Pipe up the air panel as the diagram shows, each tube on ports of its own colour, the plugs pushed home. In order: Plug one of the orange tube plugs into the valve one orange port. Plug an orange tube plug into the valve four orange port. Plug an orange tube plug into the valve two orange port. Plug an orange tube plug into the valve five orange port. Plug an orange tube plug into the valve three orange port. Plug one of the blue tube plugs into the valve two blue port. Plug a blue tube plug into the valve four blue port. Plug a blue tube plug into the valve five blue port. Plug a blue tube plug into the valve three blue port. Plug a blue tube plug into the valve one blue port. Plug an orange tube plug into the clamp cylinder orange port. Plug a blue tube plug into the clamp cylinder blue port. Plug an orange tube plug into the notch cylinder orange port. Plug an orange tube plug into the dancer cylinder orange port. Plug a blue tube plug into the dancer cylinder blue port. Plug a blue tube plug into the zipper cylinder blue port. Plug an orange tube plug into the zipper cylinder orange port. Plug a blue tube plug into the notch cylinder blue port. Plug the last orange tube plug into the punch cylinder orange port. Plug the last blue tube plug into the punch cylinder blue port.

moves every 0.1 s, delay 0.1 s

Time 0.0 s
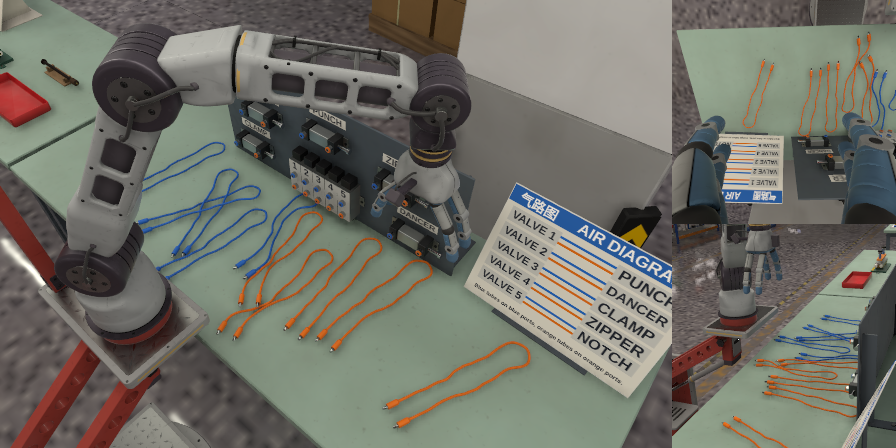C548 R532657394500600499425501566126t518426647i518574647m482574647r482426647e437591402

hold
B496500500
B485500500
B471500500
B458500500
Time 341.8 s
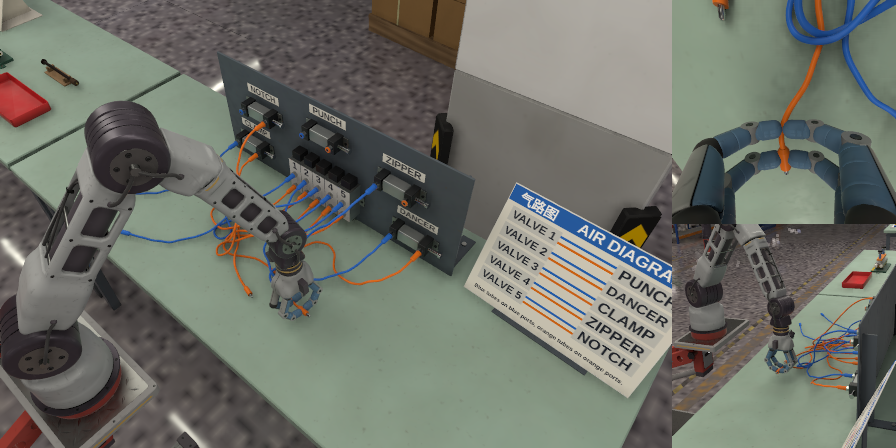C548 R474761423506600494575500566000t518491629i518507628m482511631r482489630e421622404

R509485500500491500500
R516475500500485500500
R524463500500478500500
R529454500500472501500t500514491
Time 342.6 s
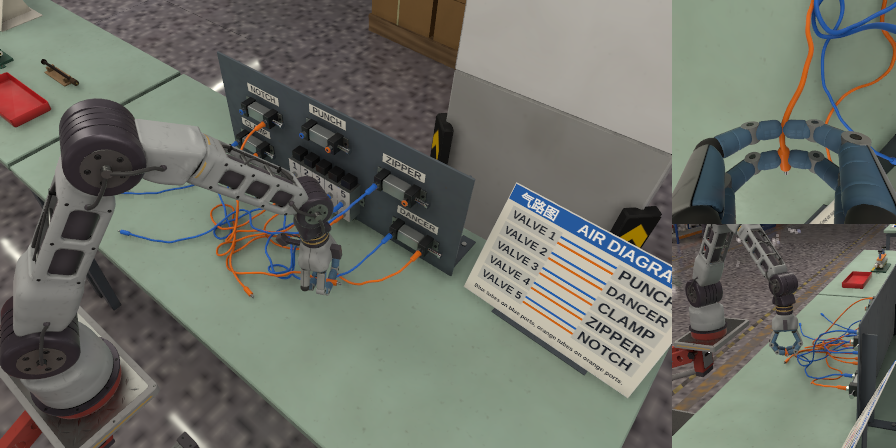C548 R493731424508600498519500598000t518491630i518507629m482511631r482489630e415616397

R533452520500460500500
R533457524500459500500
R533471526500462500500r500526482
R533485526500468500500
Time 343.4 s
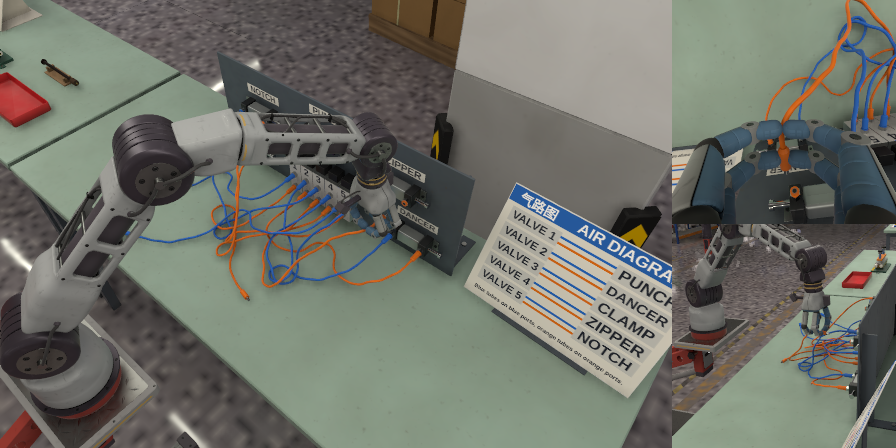C548 R521713444505600504433500575000t518491630i518507629m482511631r482489631e433633407

R515509516500498499500
R509505510
R505502505
hold
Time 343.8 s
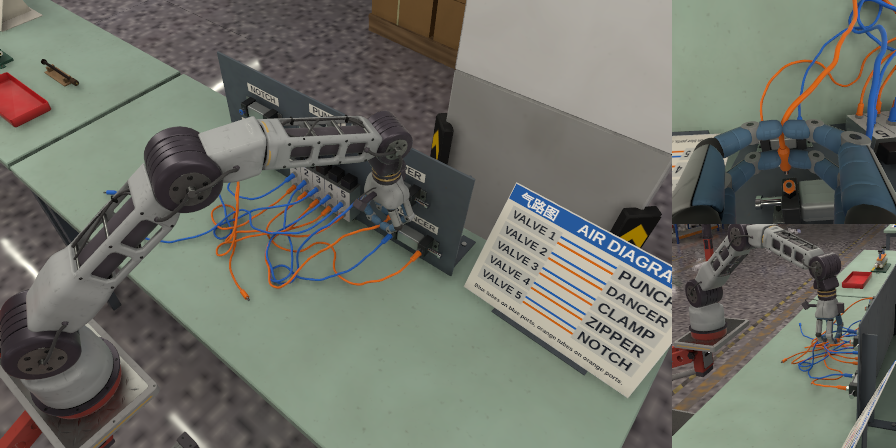C548 R526716450506600504431501573000t518491630i518507629m482511631r482489631e437638410

hold
R500500500
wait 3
R501500501
R503500503500499501500
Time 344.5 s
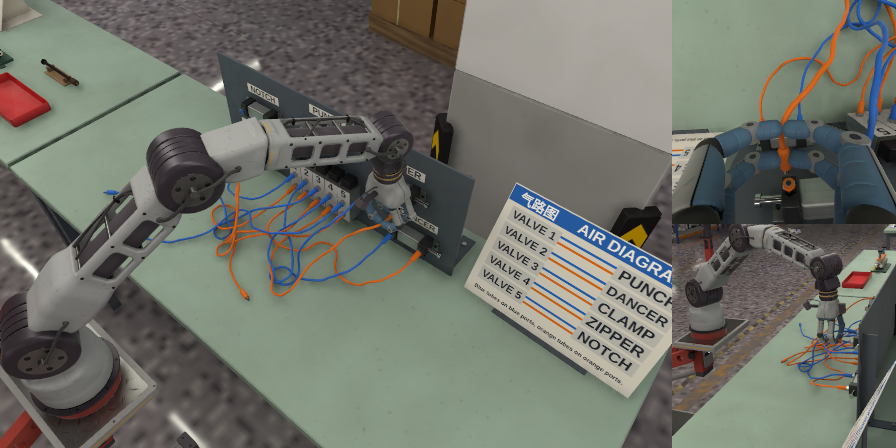C548 R527716450506600505431501573000t518491630i518507629m482511631r482489631e437639410

R505500506499499502500
R507499507498499502500
R507500508
R506500507
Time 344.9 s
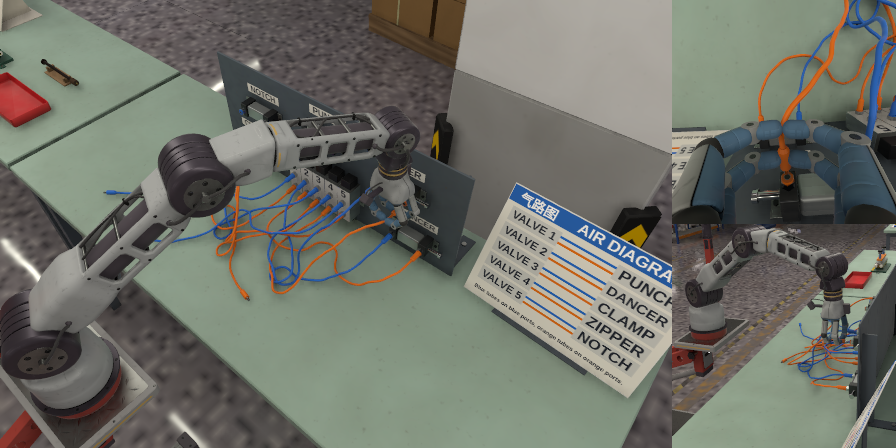C548 R529716453504600503430500572000t518491630i518507629m482511631r482489631e440644412

R505500506
R505500506
R506500507
R506500507
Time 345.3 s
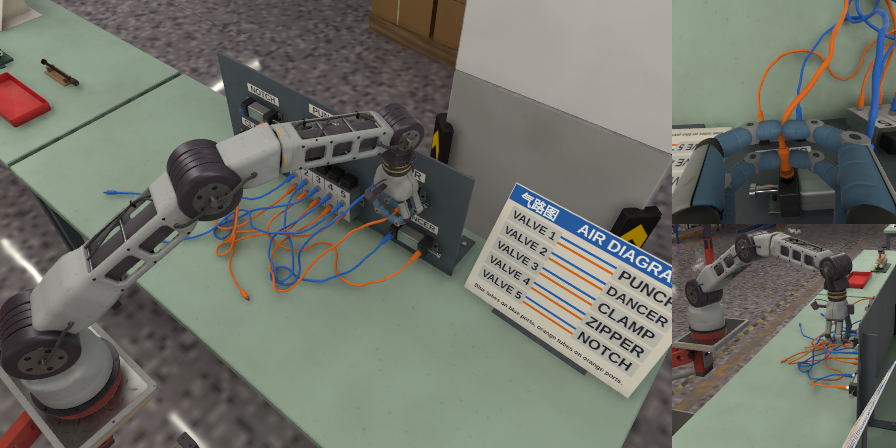C548 R531716455504600503430500572000t518491630i518507629m482511631r482489631e442648414

R506500507
R504500505
R504500505
R504500505
hold
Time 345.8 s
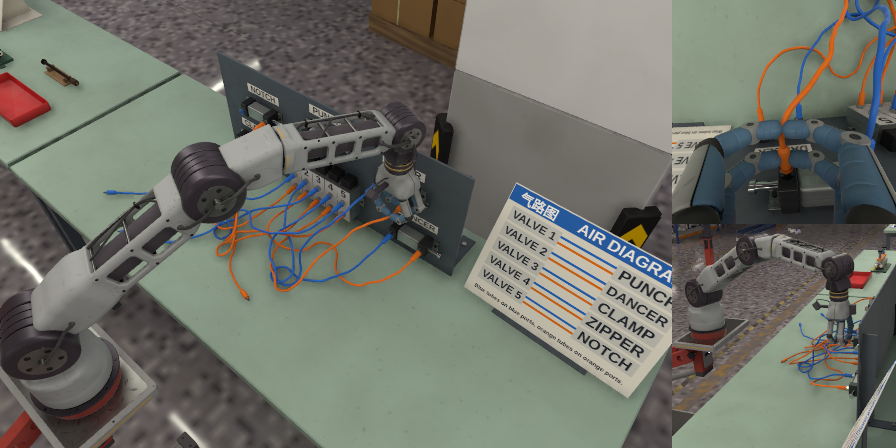C548 R532716456504600503430500572000t518491630i518507629m482511631r482489631e444650415

hold
R502500502
R499500500
R499500499
R499500499
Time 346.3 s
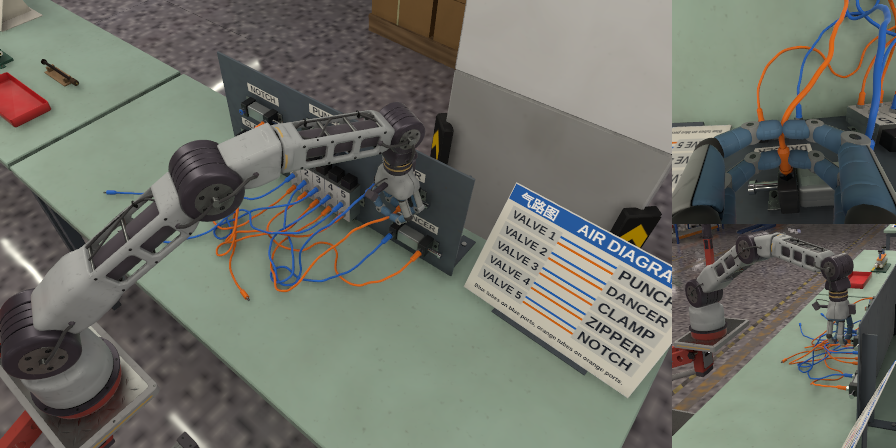C548 R531716456504600503430501572000t518491630i518507629m482511631r482489631e443649414

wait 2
Rt500512491i500481488m500476484r500524484
R500500500t500505496i500491495m500486492r500513492
Rt500497499i500504500m500499497r500501498
Rt500494501i500509502m500504500r500496500
R500500500t500493500i500510501m500505499r500495499
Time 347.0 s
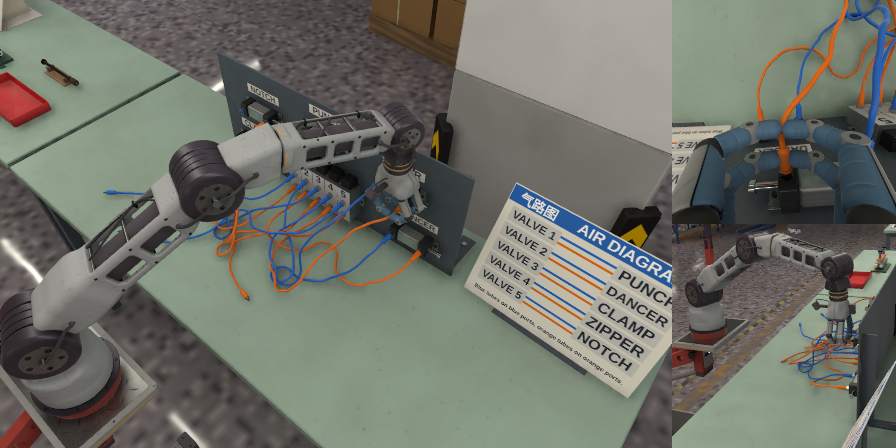C548 R531716456504600503430501572001t519490630i518507629m482511631r482489631e443649414

R499498499t500495501i500508501m500504500r500496500
R498494498t500499500i500503500
R495490495500498500500i500500501m500501500r500500501
R489486488500495500500i500498500m500499500
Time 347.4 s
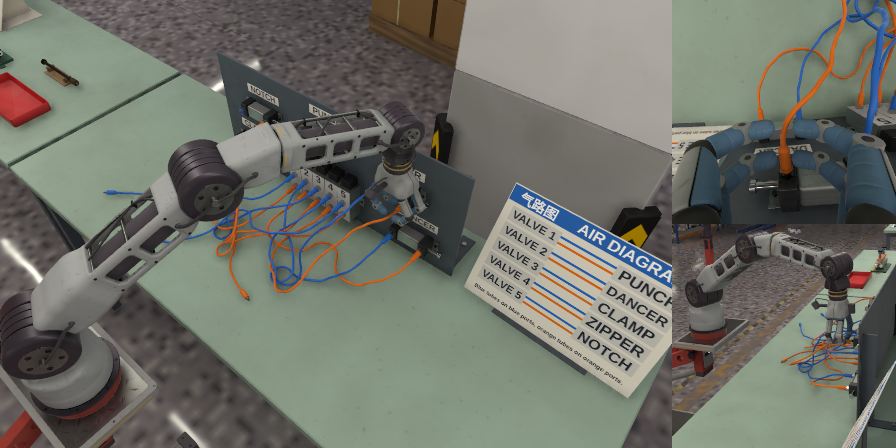C548 R531715455504600503430501572017t518484631i518517630m482516631r482484630e443648414

R483482481500492500500r500501500
R476480476500489500500
R468482477500487500500
R459485486500485500500
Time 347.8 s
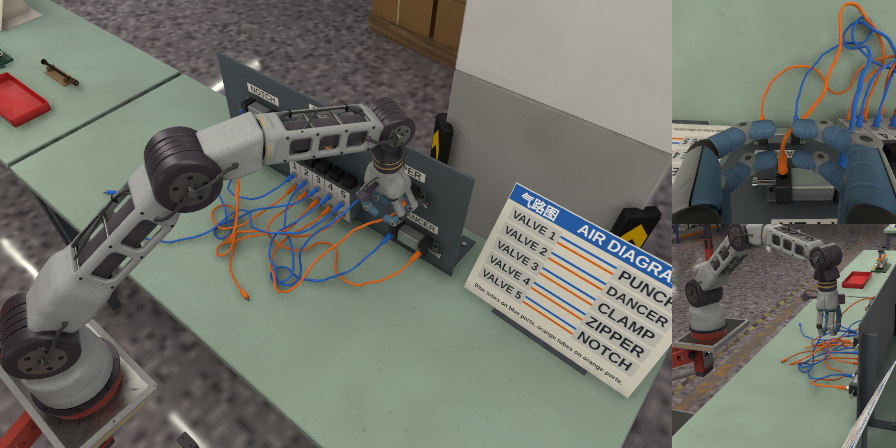C548 R524708448504600503422501563014t518485630i518515631m482515630r482485631e435636408

R451490498500483500500
R443495508500482500500
R439498514500482501500
R438500517500482501500
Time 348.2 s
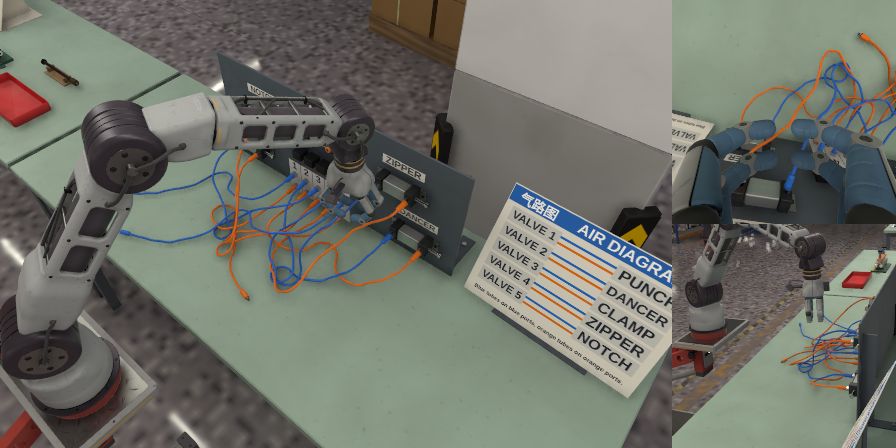C548 R503703446504600505409501542014t518485630i518515631m482515630r482485631e417619404

R437500518500482500500
R437499518501481500500
R437499518501481501500
R438500518500482501500
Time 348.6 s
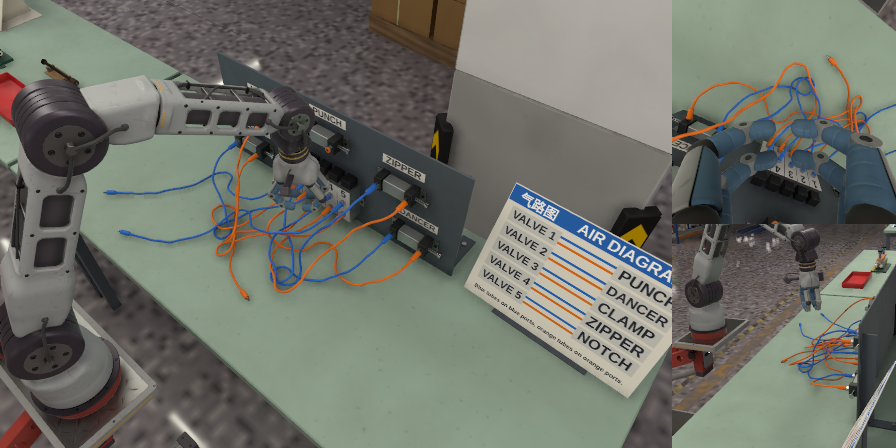C548 R475703454502600506401501515014t518485630i518515631m482515630r482485631e399609402

R437500518500482501500
R438501518501481501500
R438503518501481501500
R439509518500481501500
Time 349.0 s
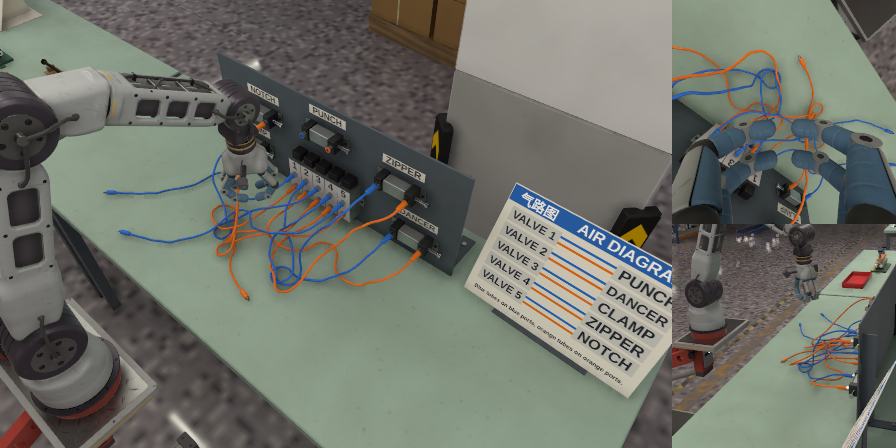C548 R444704464500600507401501483014t518485630i518515631m482515630r482485631e381603398

R441515517500482501500
R442520517501482501500
R442523516501481501500
R443525516501481501500
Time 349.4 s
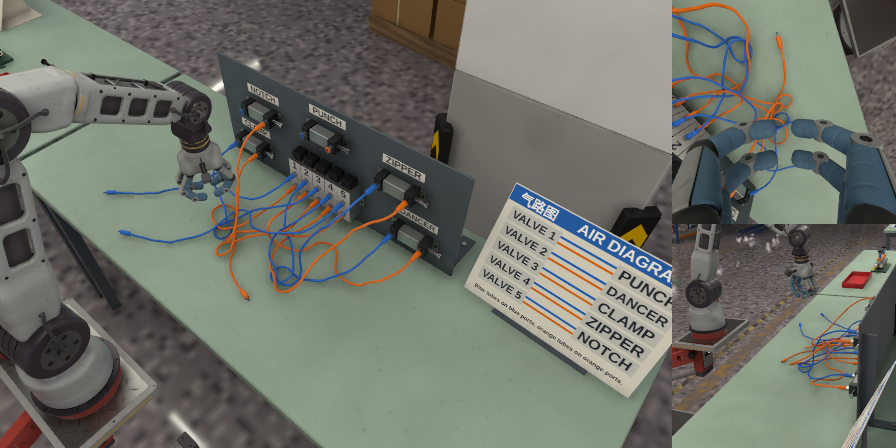C548 R421710471498600506409501459014t518485630i518515631m482515630r482485631e376602398

R443526517500482501500
R443526517500482501500
R443526516501481501500
R443526516501481501500
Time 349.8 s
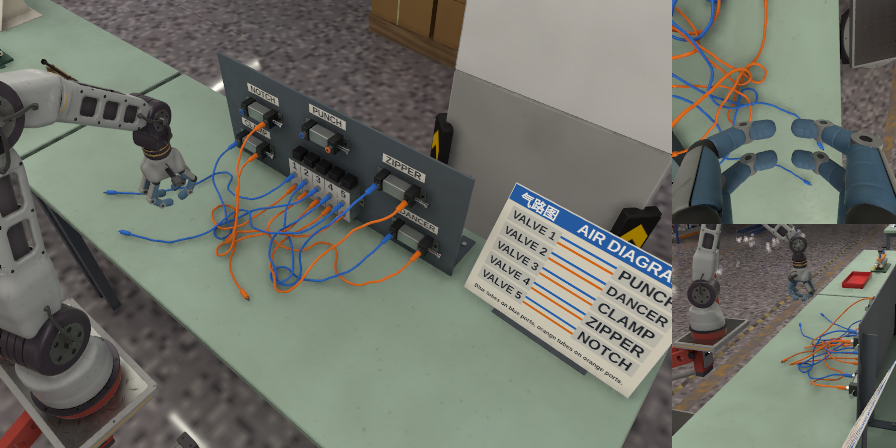C548 R396721478496600505424501435014t518485630i518515631m482515630r482485631e371603403

R443526517501482501500
R444526518500482501500
R446525517500483502500
R454521514501485502500
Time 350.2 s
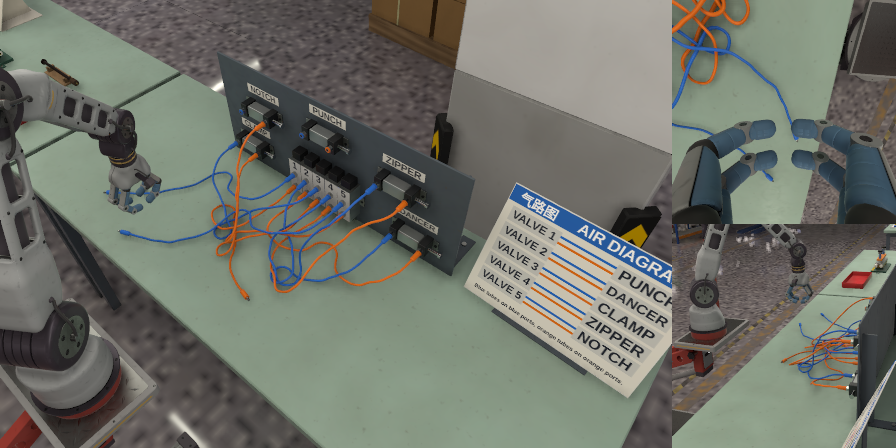C548 R371732486495600504445501416014t518485630i518515631m482515630r482485631e366606414

R465516511501489501500
R479510507501493501500
R490505504
hold
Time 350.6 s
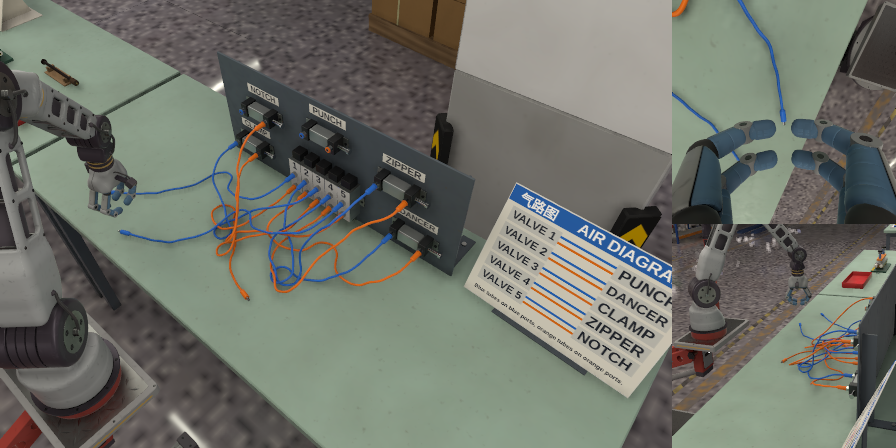C548 R355740491493600504461501408014t518485630i518515631m482515630r482485631e360609422

R500500501500500500500
hold
R500500500
R500501500
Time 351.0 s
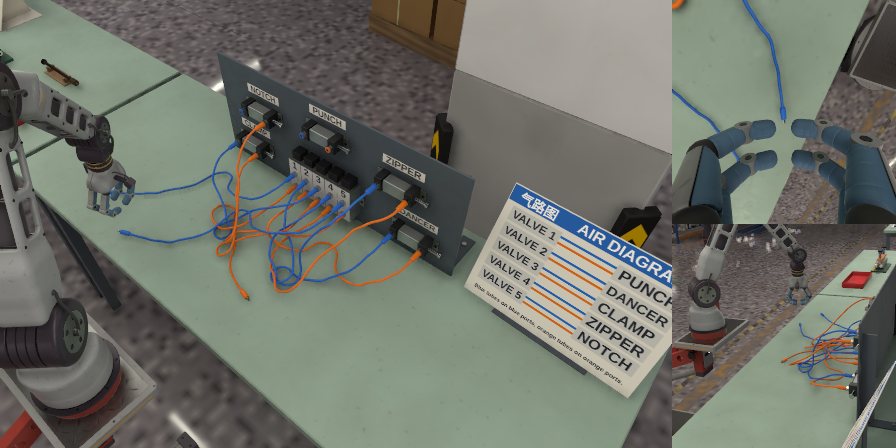C548 R354740491492600504461501408014t518485630i518515631m482515630r482485631e360610422

R500503500500499500500
R500509500
R500523501499498499500
R500538503499496499500
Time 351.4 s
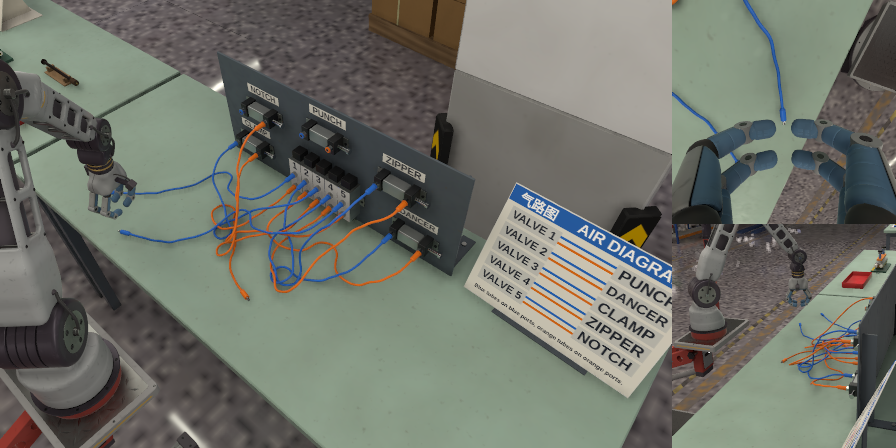C548 R354745491493600503463500407014t518485630i518515631m482515630r482485631e360612426

R500547503500496499500
R501548502500497499500
R500542501500498499500
R500532500
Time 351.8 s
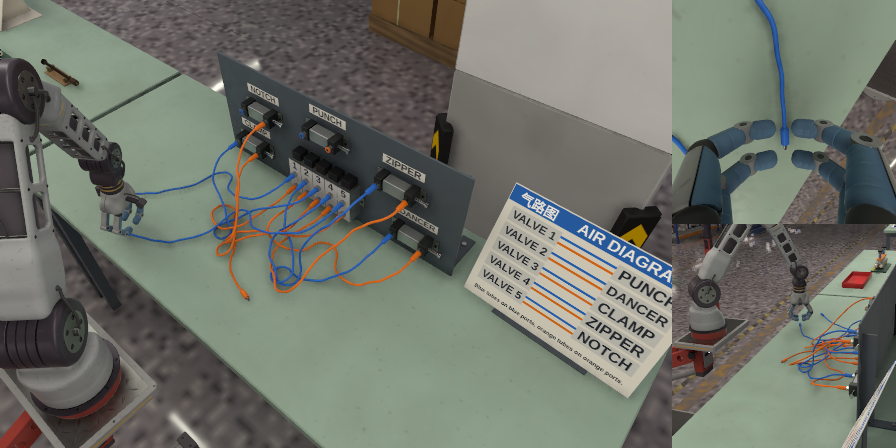C548 R354763492494600502467500405014t518485630i518515631m482515630r482485631e360619438

R500521499
R500513500
R500507500
hold
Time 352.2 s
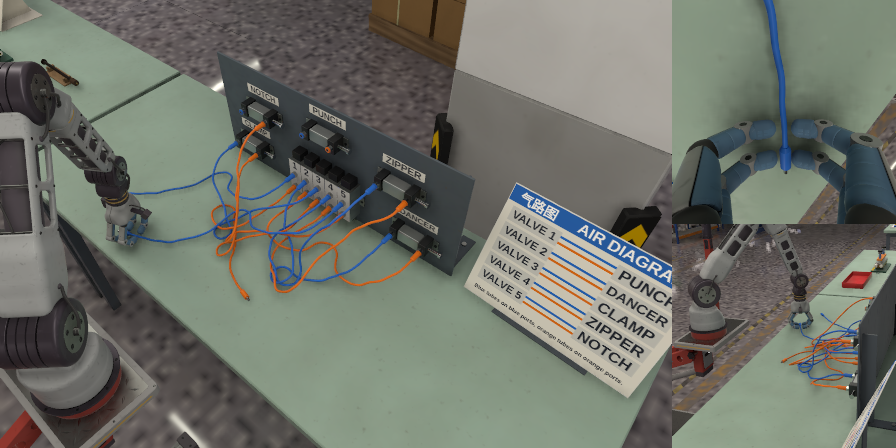C548 R354771492494600502468500405014t518485630i518515630m482515630r482485631e359625446

R500502500i500501501
hold
Rt500499501
hold
Rt500499502
Ri500501502
Rt500500501i500500501m500498500r500502500
Rt500504501i500496501m500495500r500505500
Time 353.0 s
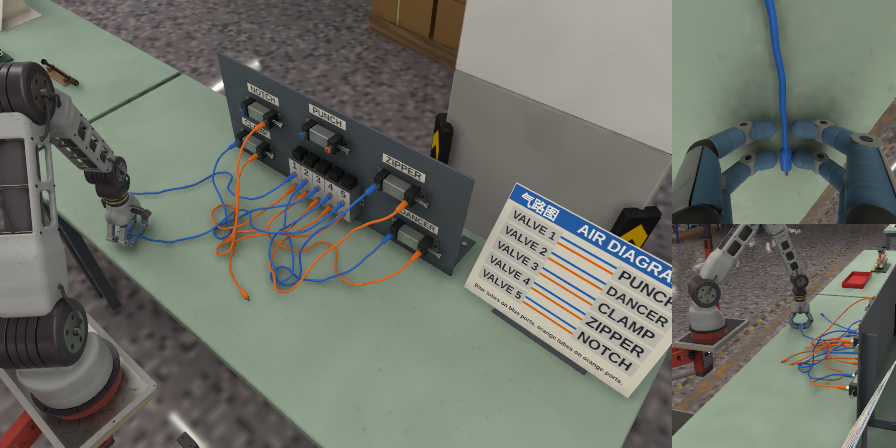C548 R354771492494600503468501405013t518486630i518515630m482515630r482485631e359625446

Rt500505498i500492497m500492496r500508496
Rt500510494i500484491m500484490r500516490
Rt500512491i500480486m500479484r500521484
Rt500512492i500482487m500478485r500522485
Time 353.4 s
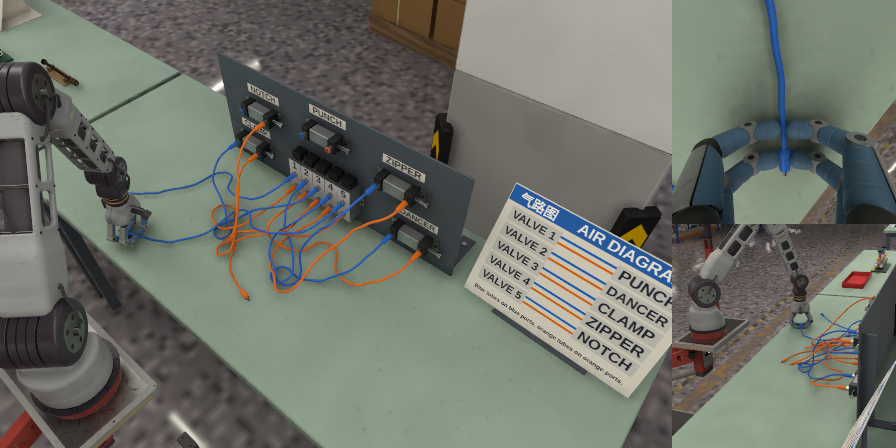C548 R354772492494600502468501405002t518490628i518509628m482512629r482488629e359625446

Rt500512493i500482488m500479486r500522486
R500497500
R500494500m500478486
R500485500t500512493i500481488r500523486
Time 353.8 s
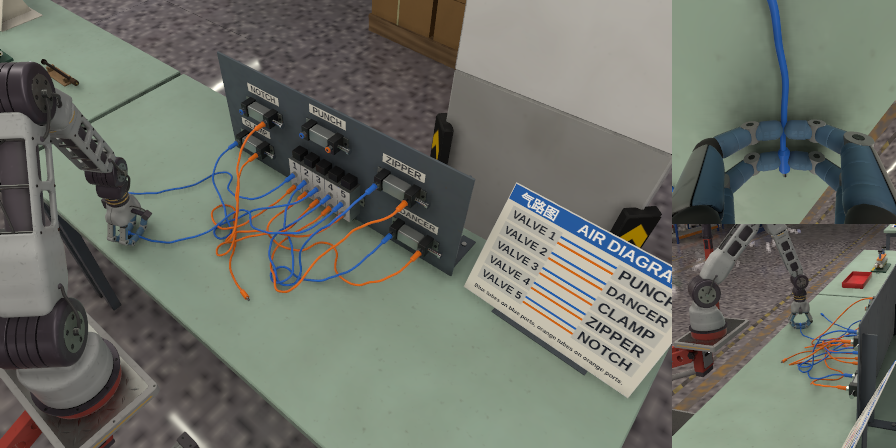C548 R354771492494600502468500405000t519492628i518508628m482511629r482489629e359625446

R500477500
R500478500i500480487m500477485
R500486500t500513492r500524485
R500493500
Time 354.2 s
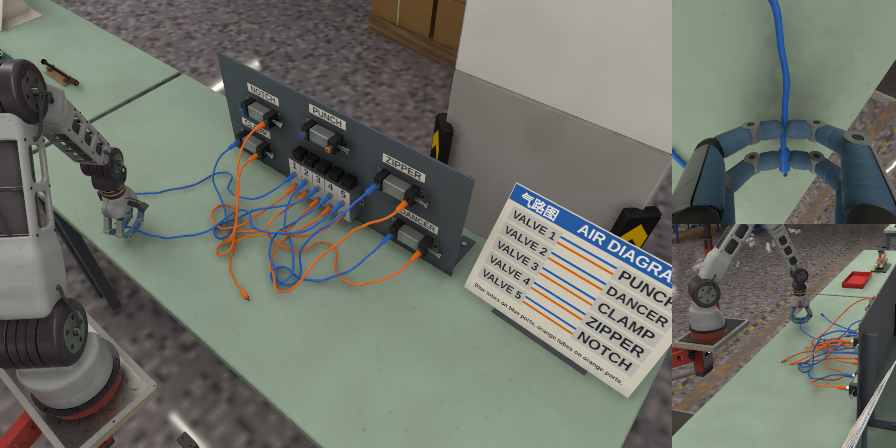C548 R354763492494600503468501405000t519492629i518509629m482511629r482489629e359621440

Rt500513491m500476484r500524484
Ri500479485
Rr500524484
Rt500513491
R501498501499501500500
R503495502499503500500
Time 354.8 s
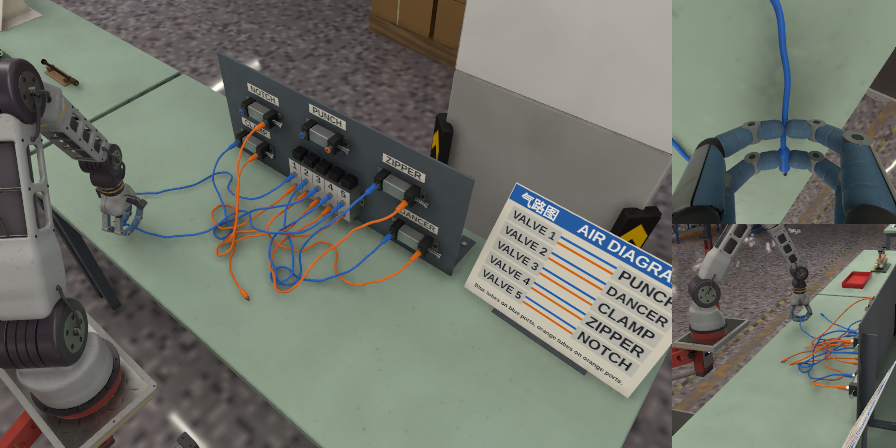C548 R354762492494600503468500405000t519493629i518509629m482511630r482489630e359620439

R507485505500508500500
R511474508500514500500i500478485
R517462512500521500500
R521454514500525499500
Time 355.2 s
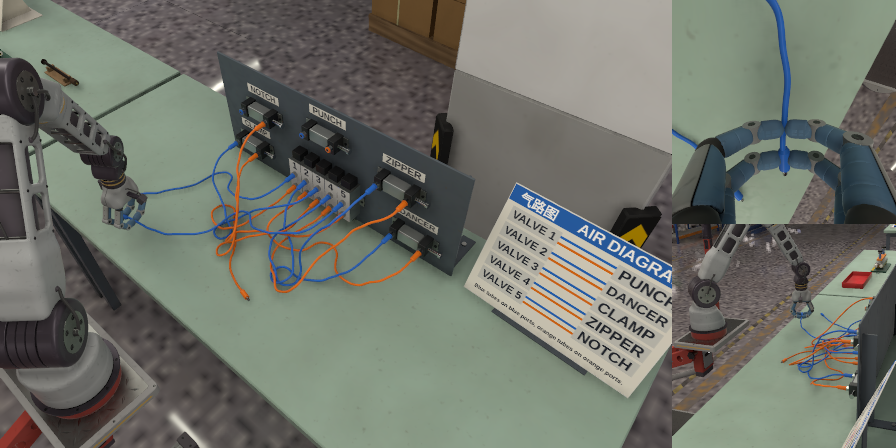C548 R358753495494600503453500412000t519493629i518509629m482511630r482489630e362615433

R523449516500528499500r500525483
R524448517499529500500
R524448517499529500500
R524449517499529499500
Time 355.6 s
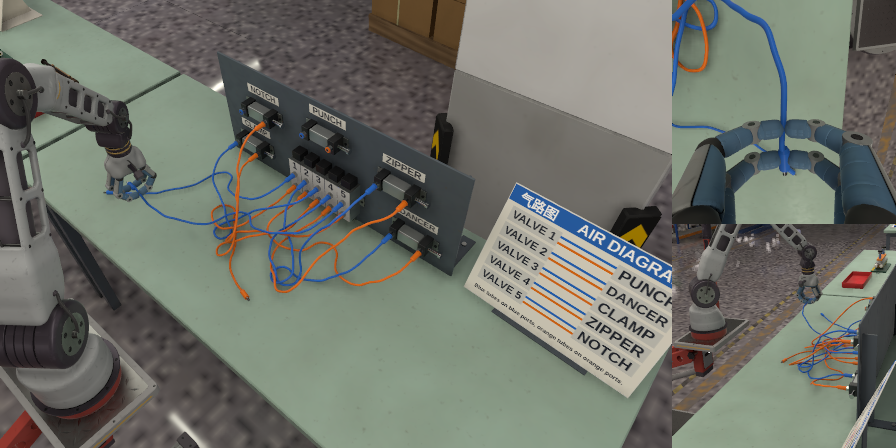C548 R367733501496600504424500435000t519493629i518508630m482511630r482489630e365611425

R526452518499530499500
R529457520500531500500
R535468525500534500500
R542479530499537500500
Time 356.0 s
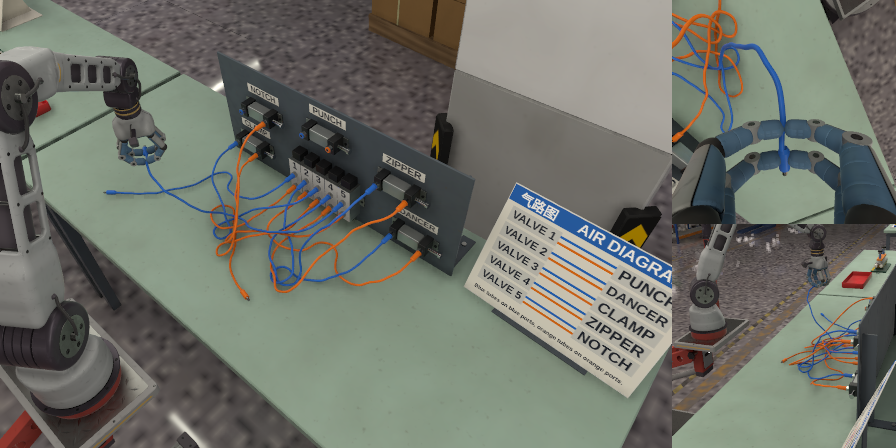C548 R379712508499600505403500476000t519493629i518508630m482511630r482489630e368609421

R547489533499538500500
R548495534499538499500
R545504534499533499500
R540512533500527500500
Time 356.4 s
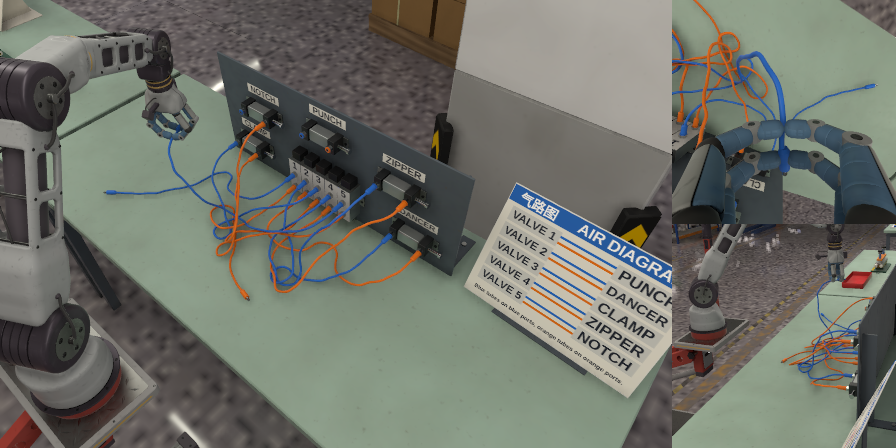C548 R399706522501600504405500532000t519493629i518508630m482511630r482489630e376616432

R534517530500521500500
R529519528500515499500
R524517525501509499500
R519514521501505500500
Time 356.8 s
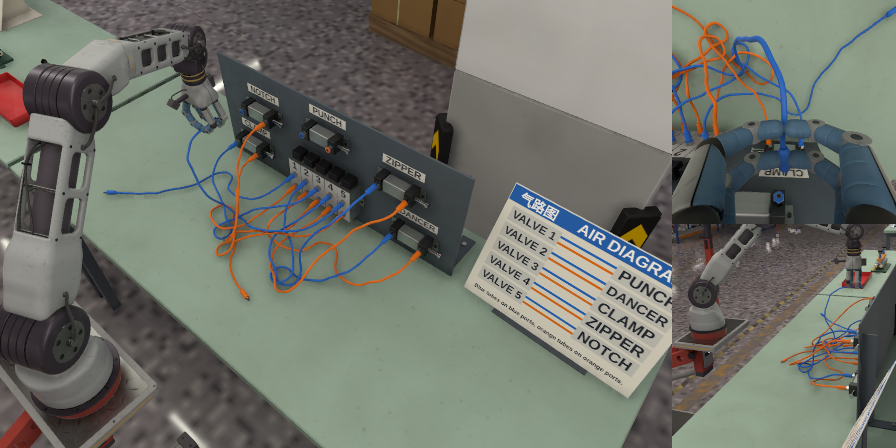C548 R416713537503600502422500563000t519493629i518508630m482511630r482489630e386631449

R514509515
R509505510
R504501506
hold
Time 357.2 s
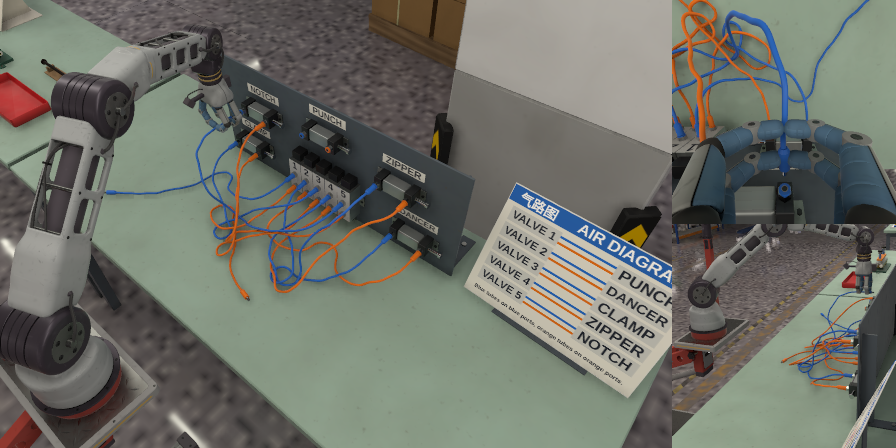C548 R422716542502600503424500565000t519493629i518508630m482511630r482489630e388637453

hold
R500499500
hold
hold
R500500500500501500500
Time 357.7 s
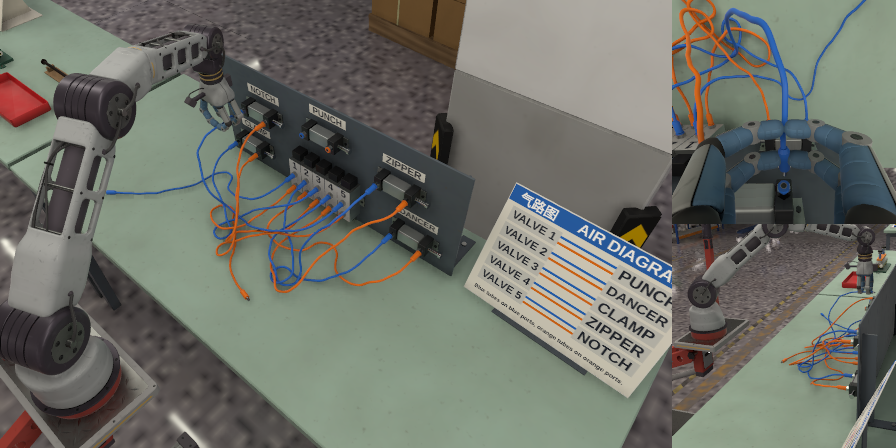C548 R422716543502600503424500565000t519493629i518508630m482511630r482489630e389637453

hold
Rt500514490
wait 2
R502500501
R503500503499500500500
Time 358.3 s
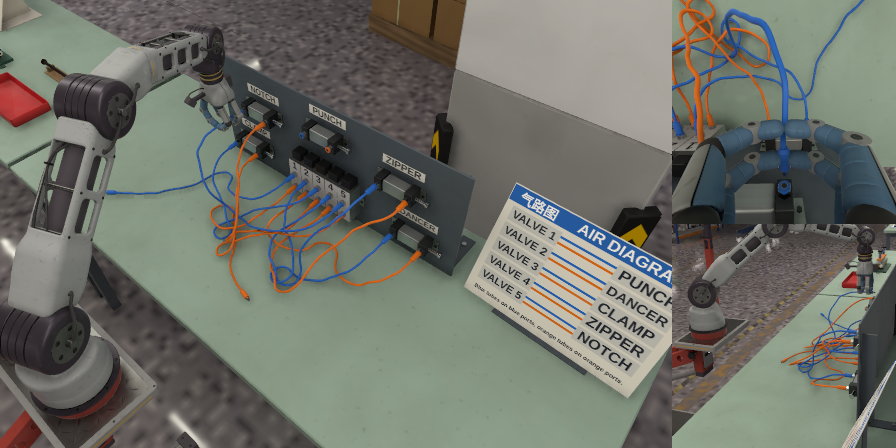C548 R422716543503600503424500565000t519493630i518508630m482511630r482489630e389637453

R505500505499501501500
R507499507499501501500
R507500507
R506500507
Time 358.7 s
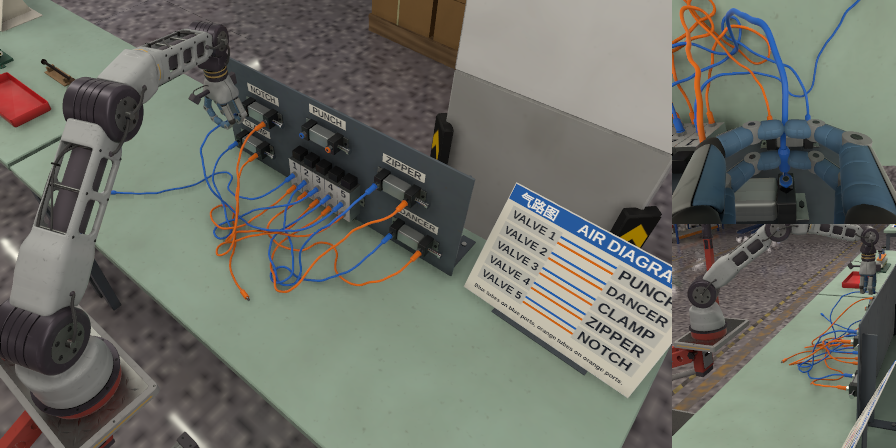C548 R425716546502600502425500566000t519493630i518508630m482511630r482489630e391642457

R506500507
R505500506m500475483
R506500506
R506500507
